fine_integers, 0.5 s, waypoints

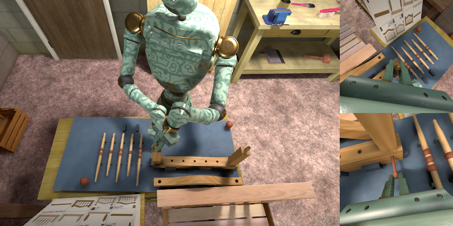R 509 61 58, 53 20 -82, 35 -94 0, 13. L 591 89 282, 51 -29 -81, -50 -87 -1, 15. Base. Camera 843 216 1064, -48 -15 -86, -35 93 4
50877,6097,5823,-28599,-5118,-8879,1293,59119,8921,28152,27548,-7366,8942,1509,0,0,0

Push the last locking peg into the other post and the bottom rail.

52741,6700,5748,-28597,-5118,-8852,0,59347,8927,26408,27590,-7344,8774,0,-14,18,3
